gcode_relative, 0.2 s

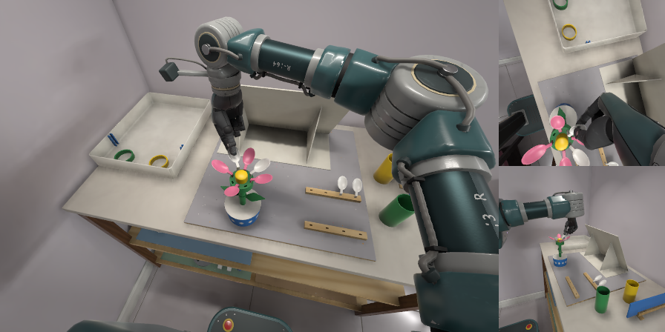R 451 127 224, -57 -40 -72, 57 43 -69, 0, tips 15 37 124, 17 52 126, 6 45 63, -10 43 56, -22 42 50. Base. Camera 129 15 579, 62 13 -78, 21 -98 0

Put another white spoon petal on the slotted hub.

G91 G1 X-1.8 Y2.7 Z-1.4 A-2.3 B-2.0 C0.0 S0.0
